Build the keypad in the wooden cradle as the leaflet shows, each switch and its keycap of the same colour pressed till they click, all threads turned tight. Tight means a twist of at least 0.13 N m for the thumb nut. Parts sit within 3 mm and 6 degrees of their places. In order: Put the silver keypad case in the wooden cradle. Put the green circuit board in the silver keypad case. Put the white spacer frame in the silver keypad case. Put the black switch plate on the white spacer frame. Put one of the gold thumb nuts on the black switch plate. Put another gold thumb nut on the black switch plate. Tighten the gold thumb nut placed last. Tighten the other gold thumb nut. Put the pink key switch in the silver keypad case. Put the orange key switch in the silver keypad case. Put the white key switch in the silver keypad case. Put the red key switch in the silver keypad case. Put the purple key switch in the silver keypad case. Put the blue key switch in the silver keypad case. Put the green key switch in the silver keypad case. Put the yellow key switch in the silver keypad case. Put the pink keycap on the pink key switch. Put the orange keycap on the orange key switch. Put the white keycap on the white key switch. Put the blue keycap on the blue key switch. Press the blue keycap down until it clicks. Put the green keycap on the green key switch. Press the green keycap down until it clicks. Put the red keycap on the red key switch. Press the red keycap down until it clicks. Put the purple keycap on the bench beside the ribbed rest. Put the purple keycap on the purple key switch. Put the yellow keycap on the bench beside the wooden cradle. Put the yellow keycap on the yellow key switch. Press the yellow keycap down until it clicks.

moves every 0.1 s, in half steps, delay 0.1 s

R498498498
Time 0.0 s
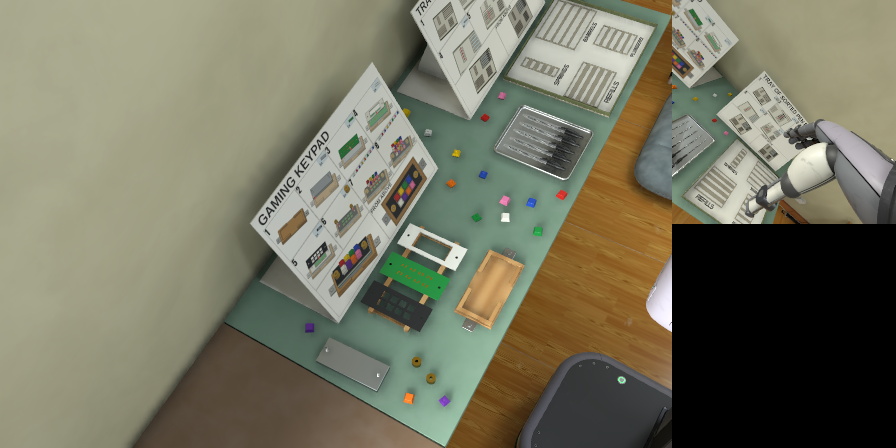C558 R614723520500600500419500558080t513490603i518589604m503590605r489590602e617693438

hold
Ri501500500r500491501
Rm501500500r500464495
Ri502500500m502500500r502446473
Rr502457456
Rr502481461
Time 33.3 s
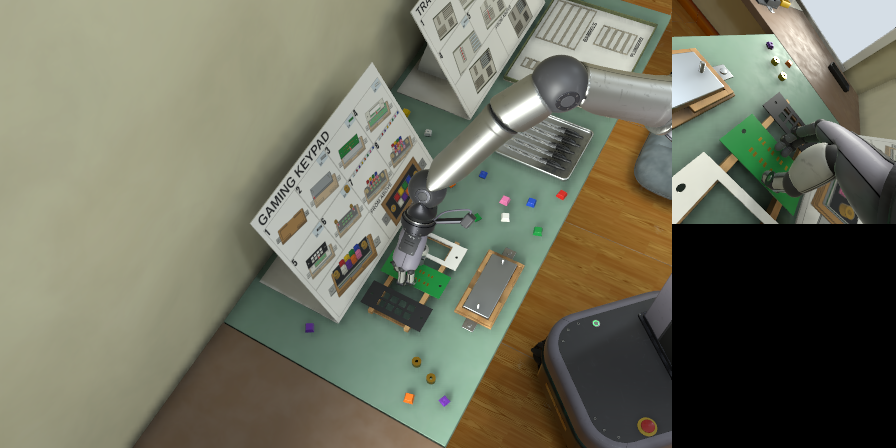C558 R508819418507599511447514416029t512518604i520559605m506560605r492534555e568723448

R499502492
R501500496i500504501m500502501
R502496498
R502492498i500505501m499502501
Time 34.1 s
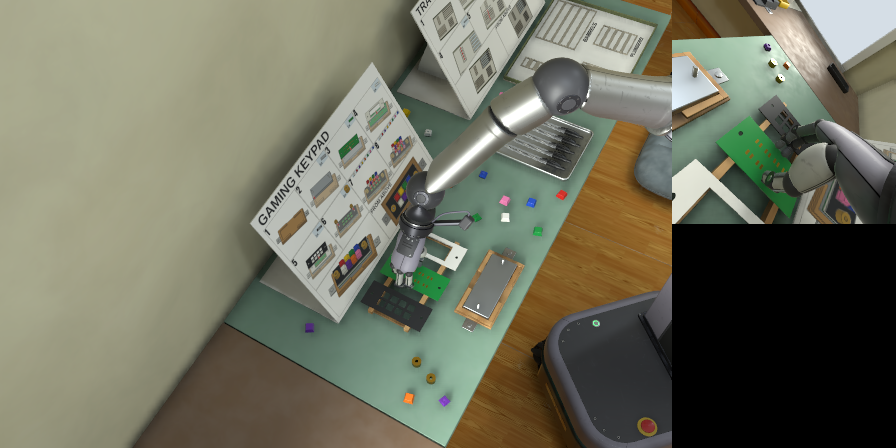C558 R507817417507599512447514416031t512518604i520563606m505561606r492534555e568722447

hold
hold
R502496500495500503500t500496500i500504500m500504500
R504494503491500507500t500487500i500512500m500513500
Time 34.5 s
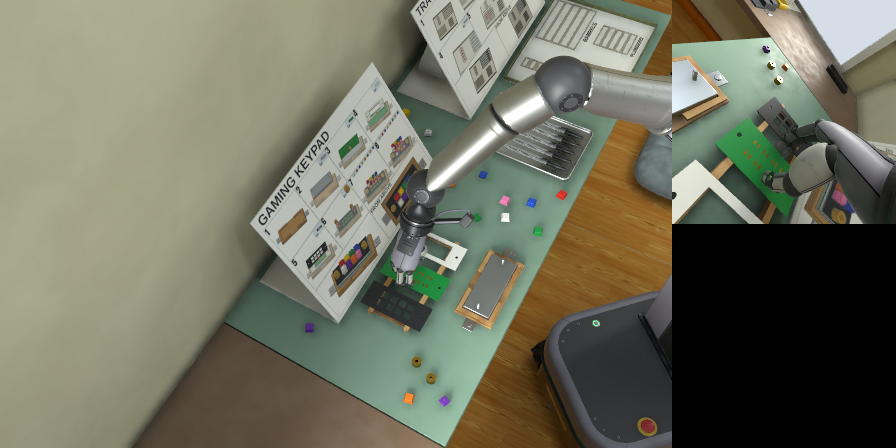C558 R507816417507599511447513416031t512517604i520562606m506561606r492534555e569721447

R503494505486500510500t500484500i500515500m500516500
R503494505484500509500
R504494503486500508500
R504494503489500506500
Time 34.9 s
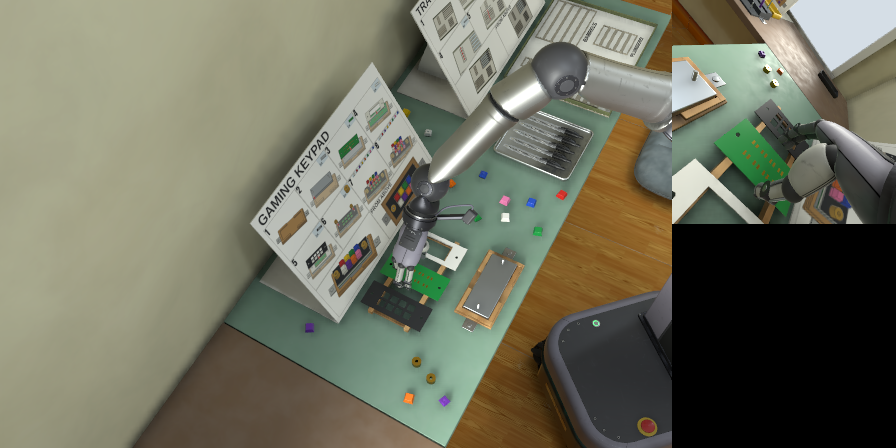C558 R507815418502600504447504415060t512503604i520576606m506576606r492534555e568721454

hold
hold
hold
hold
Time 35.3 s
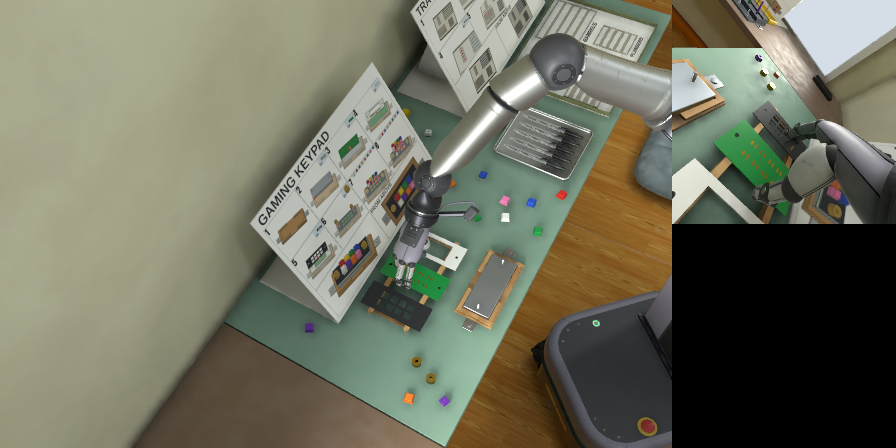C558 R507815418500600500447500415063t512501604i520576606m506577606r492534555e568721459

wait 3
R504514499
R506526499
R504532499
R502524498
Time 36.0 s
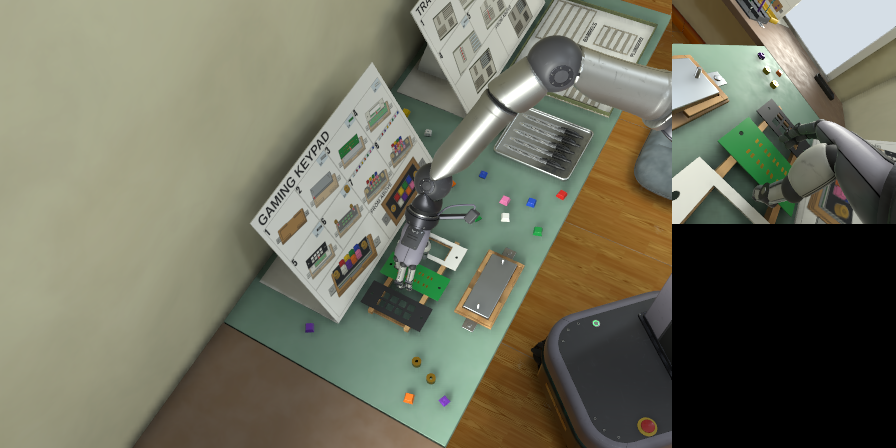C558 R508818418500600500447500415063t512501604i520576606m506577606r492534555e567724460

R502516498
R502508498
hold
hold
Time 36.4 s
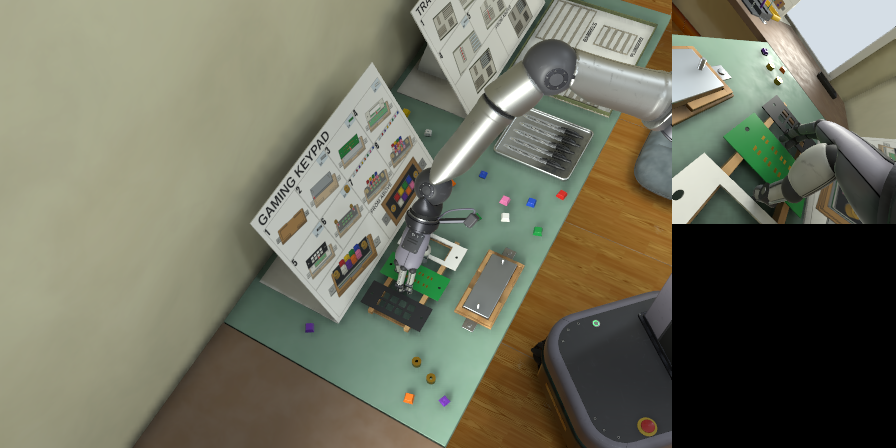C558 R508821418500600500447500415063t512501604i520576606m506577606r492534555e567726460

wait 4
Rt500509500i500493500m500492500
Rt500512500i500489500m500489500
Rt500502500i500501499m500500499
Rt500506500i499500500m500499499r500500499
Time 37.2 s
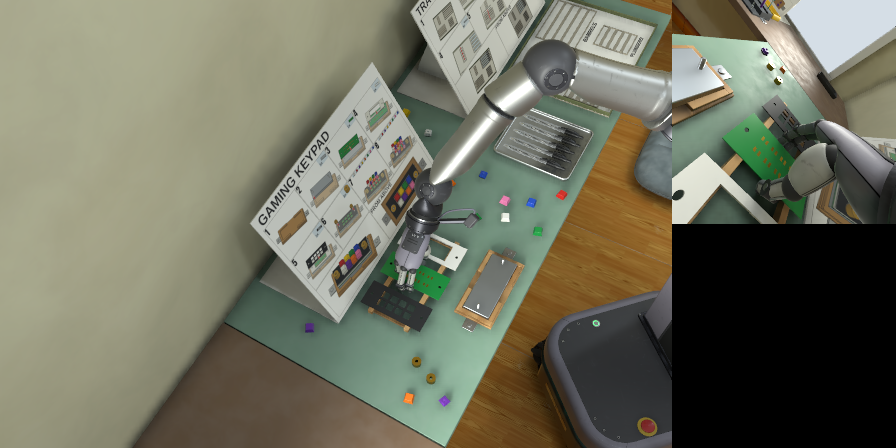C558 R508821418500600500447500415051t512507604i520571606m506571606r492534555e567726460

Rr500500497
Ri500497500
Ri500497500m500496500
Rr500500498
Rt501505500i500497500
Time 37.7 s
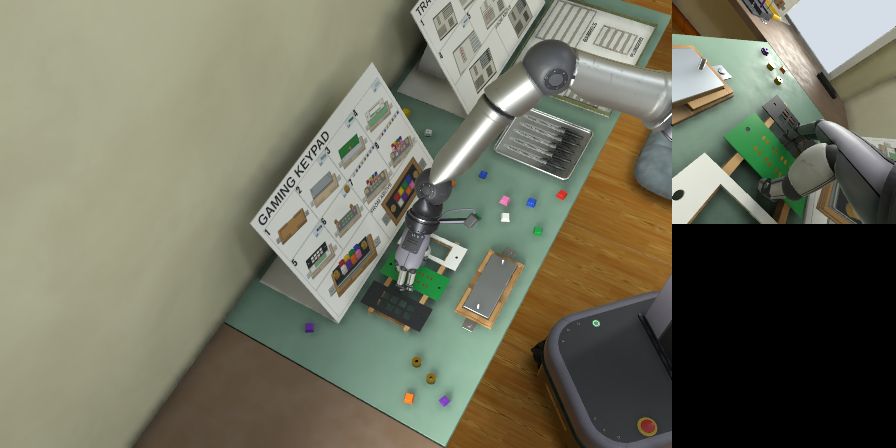C558 R508821418500600500447500415051t512508605i520572605m506572605r492534551e567726460

Rr500501498
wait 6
R502494500
R502490500500502500500
R502480500500504500500t499506500
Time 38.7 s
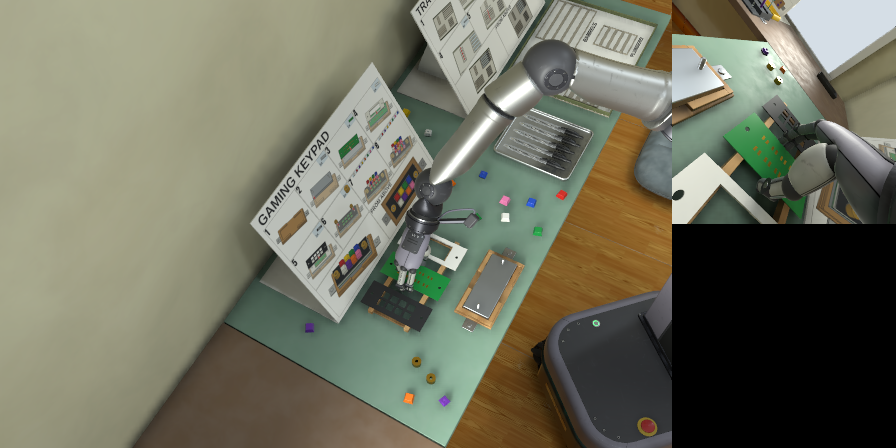C558 R508821418500600500447500415050t513508605i520572605m506572605r492535550e567725461

R502474498500508500500
R504470499500518500500t500506500i500497500m500497500
R507470497500530500500t501505500i500496500m500496500
R511468496502538500500t500499500i500497500m500497500r500499505
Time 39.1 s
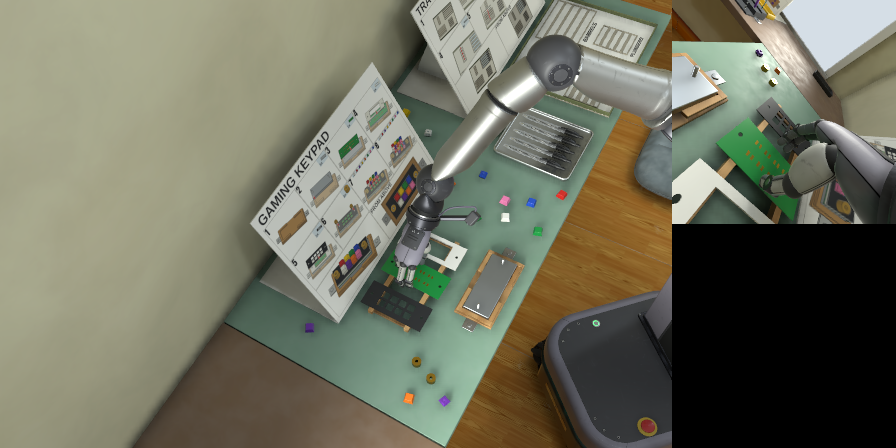C558 R508817418500600500441500420041t512515605i520569605m506568605r492535550e569721460

R513474496502536500500i500498500
Ri500499500
R504494499500510500500r500500502
hold
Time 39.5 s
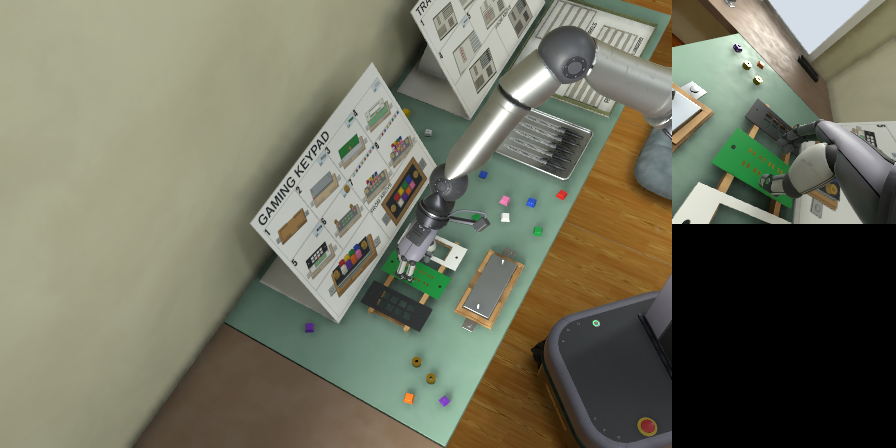C558 R509813418500600500427500432040t512513605i520566605m506566605r492534555e571716458

hold
R502500500500494500500t500498500i500501500m500502500
R500502500500488500500t500490500i500510500m500510500
R499506504500482500500t500489500i500511500m500511500
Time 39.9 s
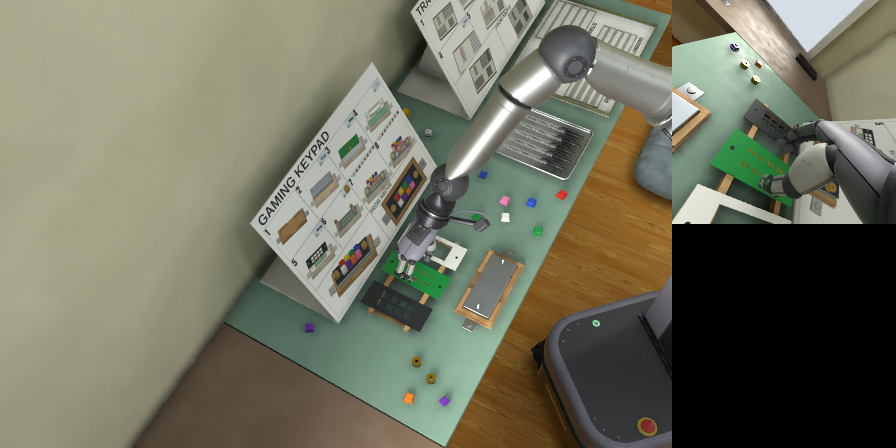C558 R509813418500600500428500431042t512512605i520567605m506567605r492534556e571717459

R497508504500478500500
R497508504500476500500
R497506504500478502500
R500504502500484502500
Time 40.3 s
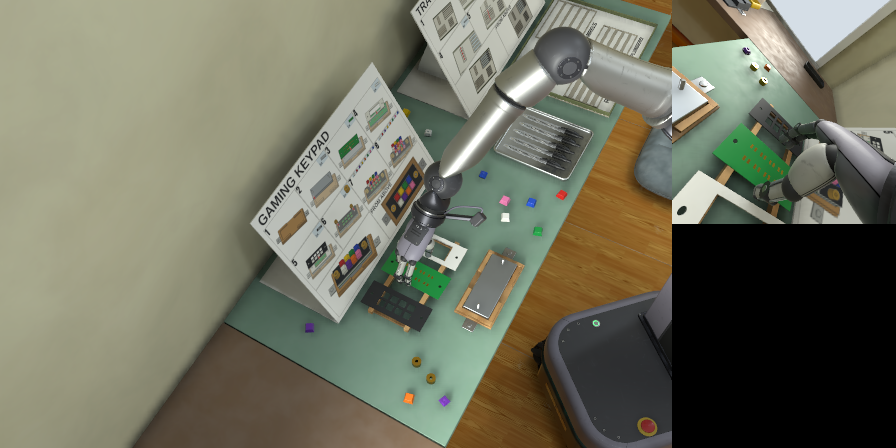C558 R508815419501600500437500422062t512502605i520577605m506577605r492534556e570720460

R500502502500490500500
hold
hold
hold
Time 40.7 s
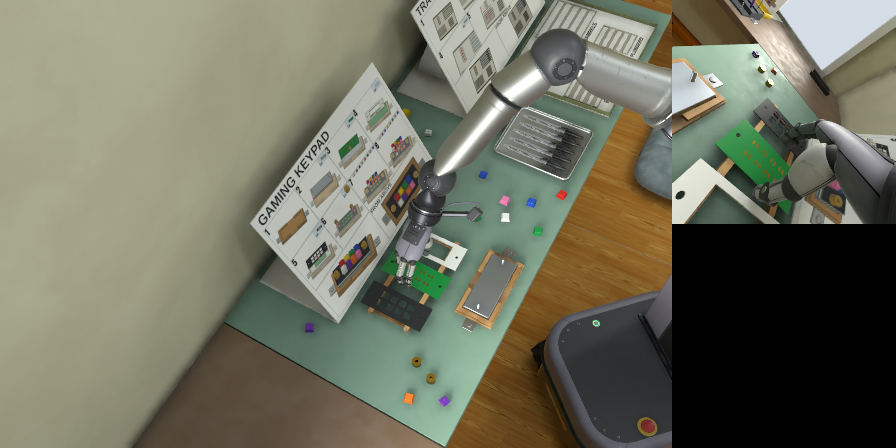C558 R508815419500600500442500418062t512502605i520577605m506577605r492534556e569721461

hold
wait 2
R503512496500498502500
R503524496500496502500
R502530498
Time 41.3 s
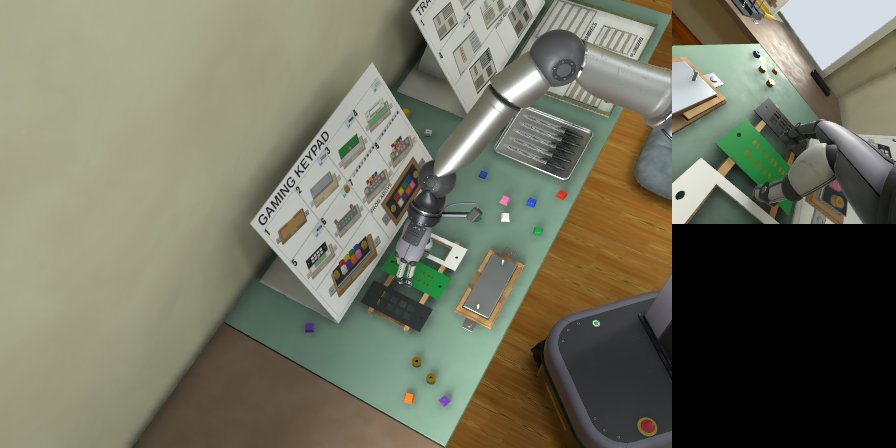C558 R508817419500600500443500418062t512502605i520577605m506577605r492534556e568722462

R502524500
R502516498
R502510498
hold
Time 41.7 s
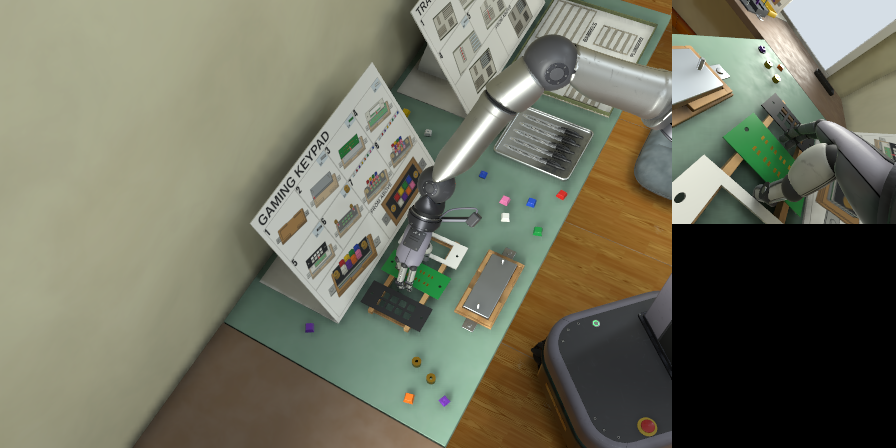C558 R508821419500600500444500417062t512502605i520577605m506577605r492534556e567725462

R502500498
hold
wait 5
Rt500507500i500492500m500492500
Rt500511500i500489500m500489500
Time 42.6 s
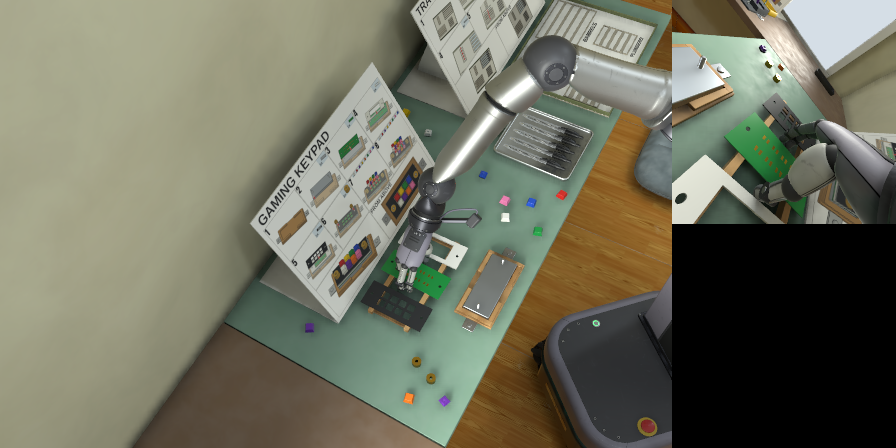C558 R508821419500600500444500417059t512503605i520575606m506575605r492534556e567725463

Rt500501500i500501500m500499500
Rt501504500i500500499m500499500r500500499
Rr500500497
Rt500505500i500497500
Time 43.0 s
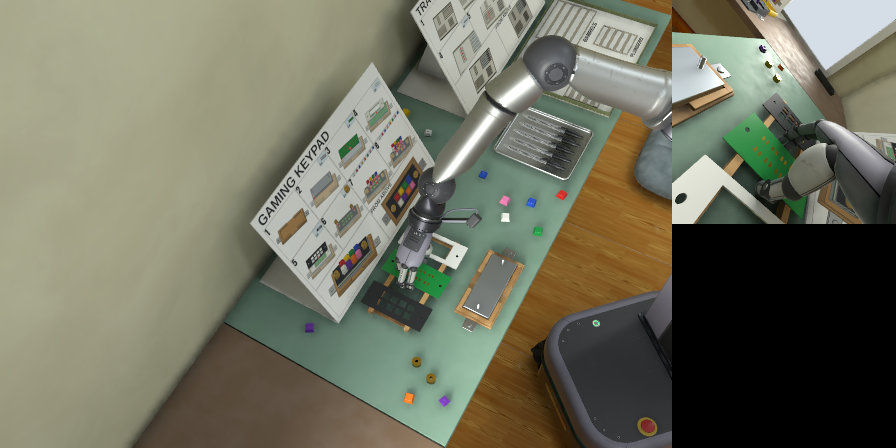C558 R508821419500600500444500417052t513507605i520572605m506572605r492534554e567725463

Rt500505500i500497501m500496500
Rr500500498
Ri500497500r500500498
hold
Rr500501498
Rt500506500
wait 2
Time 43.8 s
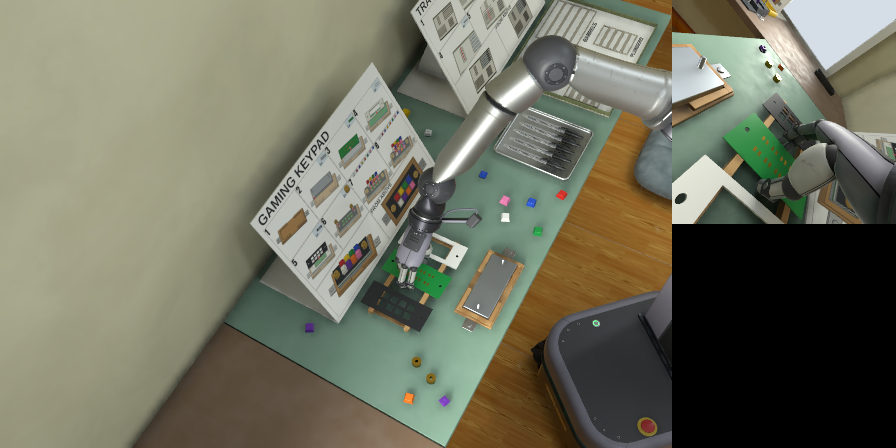C558 R508821419500600500444500417050t513507605i520571605m506571606r492535550e567725463

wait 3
R500496498
R500494498
R502492498
R502492498
R502490498
hold
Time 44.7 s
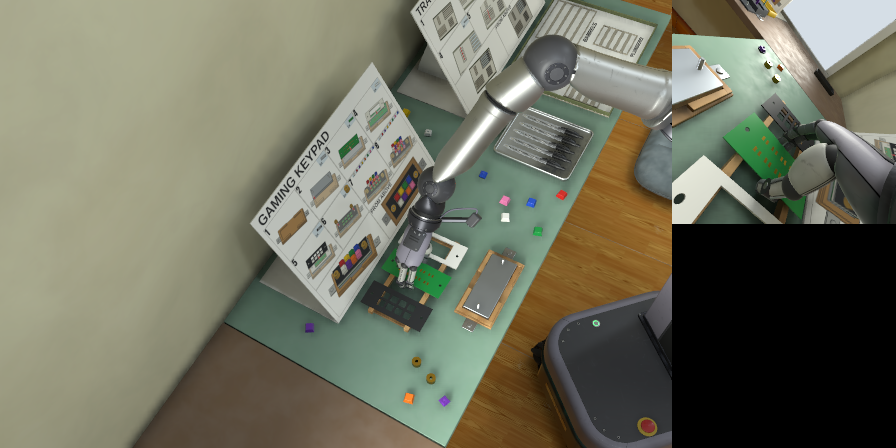C558 R508820419500600500444500417051t513507605i520571605m506571606r492535550e567725462

hold
hold
R502486498500502500500
R504476499500508500500
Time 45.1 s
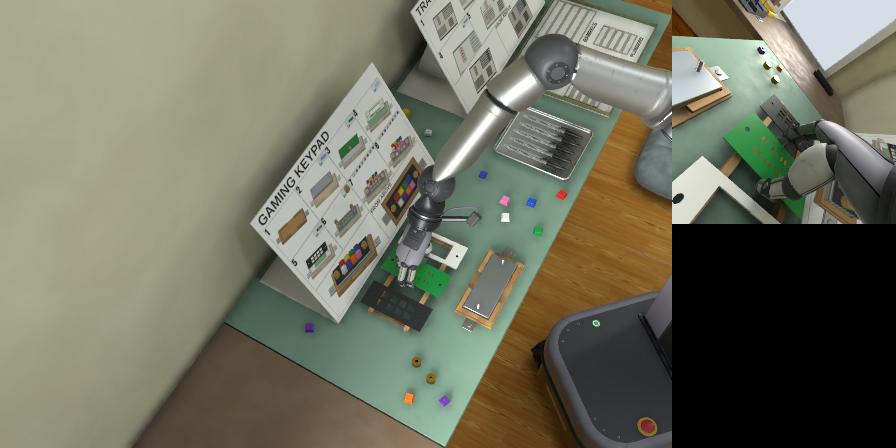C558 R508819419500600500443500418051t513507605i520571605m506571606r492535550e568724462

R504468499500520500500
R509466497502532500500
R513468498502542500500
R517470497500546500500
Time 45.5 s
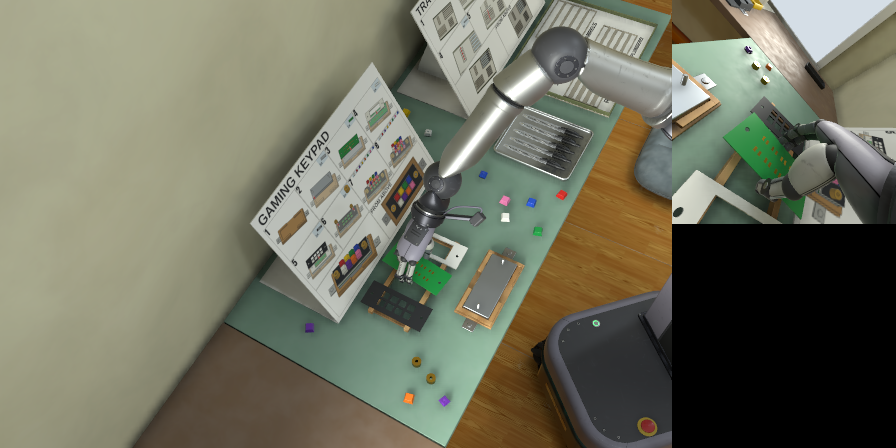C558 R509814419500600500431500428050t513507605i520571605m506571606r492535550e571718460

R523474496500548500500
R527478495500548500500
R532484493502548500500
R534488494500548500500
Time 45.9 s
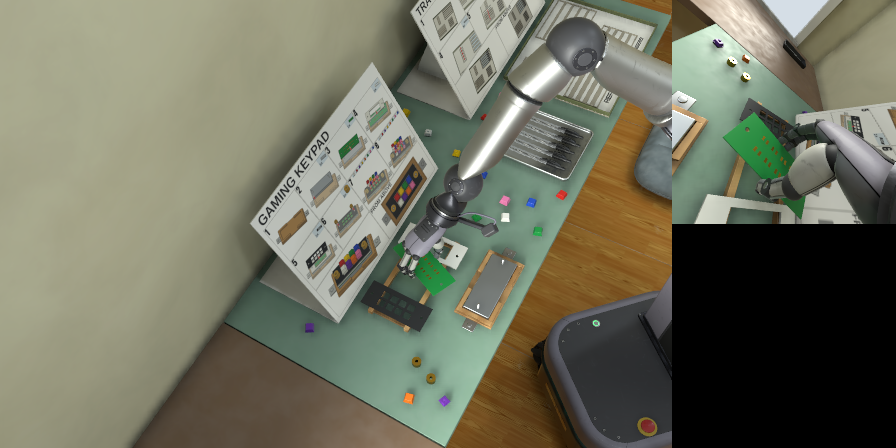C558 R513810418500600500413500451050t513507605i520571605m506571606r492535550e575711457

R536490494500548500500e518476477
R536494494500546500500e516480476
R536496494500546500500e515482470
R536498494502546498500e514484464
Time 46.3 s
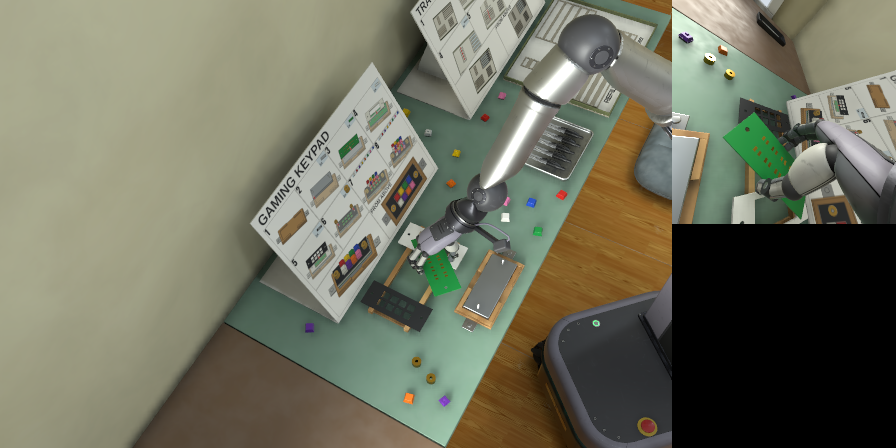C558 R519809417500600500402500479050t513507605i520571605m506571606r492535550e578707453

R536498492502548498500e515486460
R536500492502548500500e515488458
R536500492500548500500
R536500494500546500500
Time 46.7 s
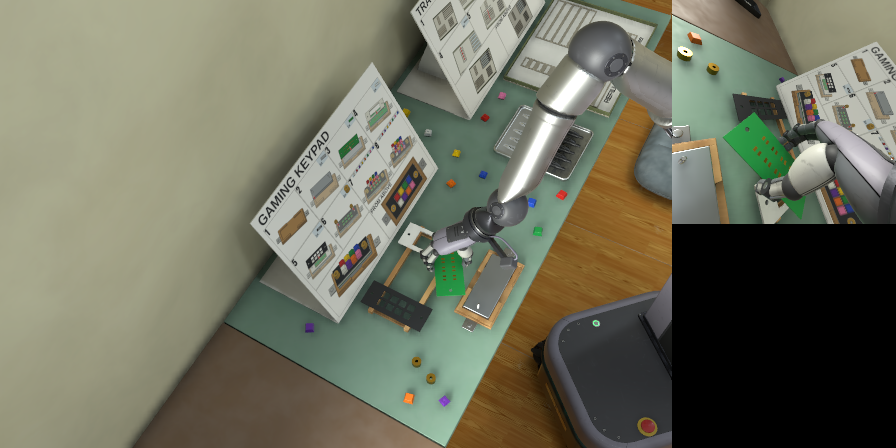C558 R525809416500600500400500508050t513507605i520571605m506571606r492535550e581705446

R536498494500546500500
R536500494500546500500
R536500494500546500500
R533502496500544500500
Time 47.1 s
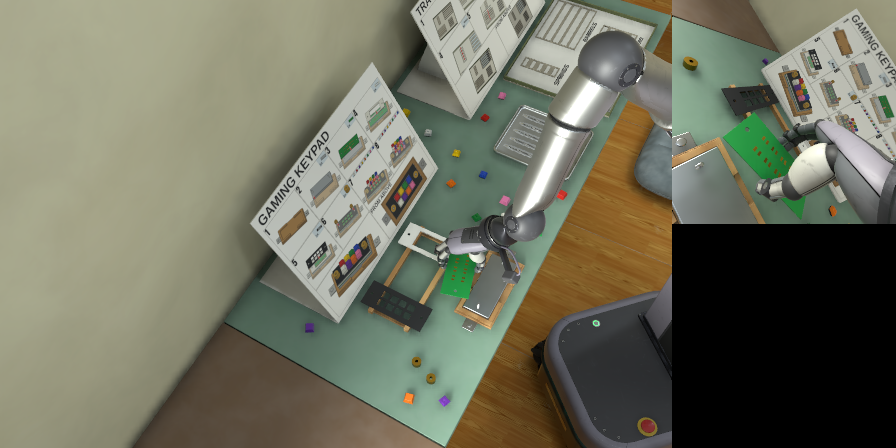C558 R531809415500600500407500536050t513507605i520571605m506571606r492535550e582704440

R531504495502536500500
R529506495502526500500
R523512494500514500500
R517516497
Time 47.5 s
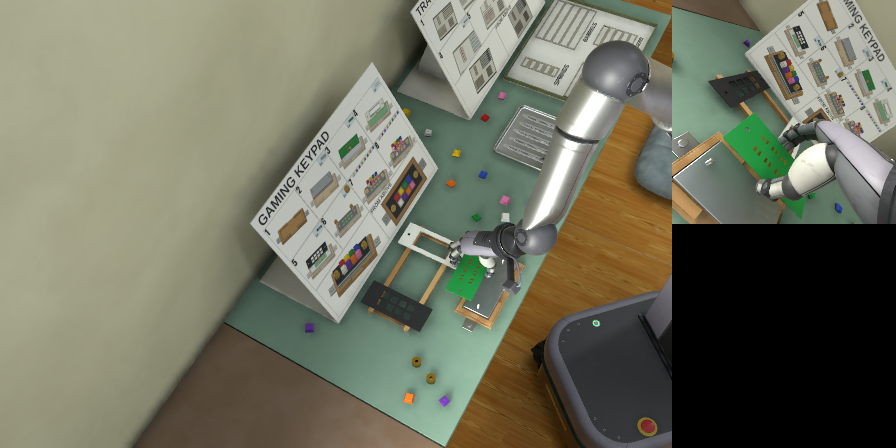C558 R536810415500600500415500552050t513507605i520571605m506571606r492535550e583705436

R511512498500502498500
R504506499
hold
hold
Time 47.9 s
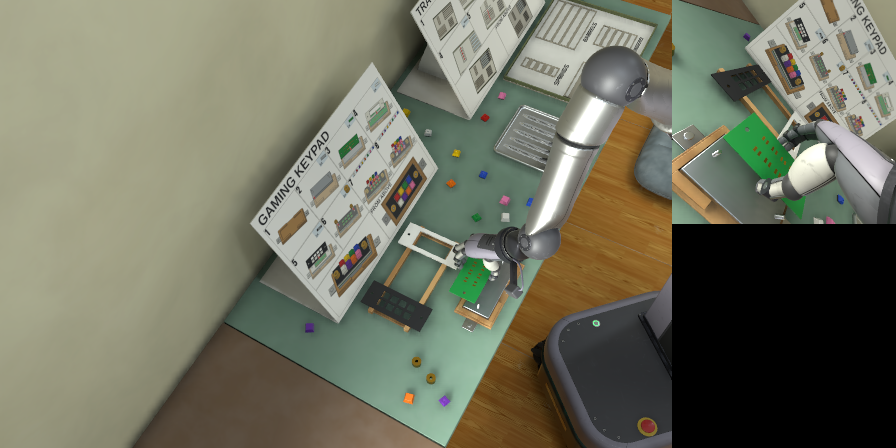C558 R537812414501600500415500553050t513507605i520571605m506571606r492535550e582706435

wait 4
R514500492500500502500
R525502484502500502500
R537504476
R539508474
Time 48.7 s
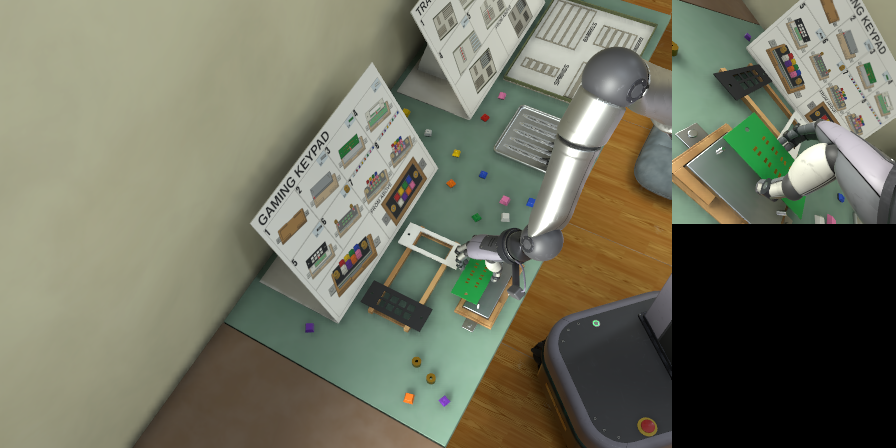C558 R539813413500600501415499553050t513507605i520571605m506571606r492535550e583706433

R530512481
R516514491
R505510497
hold
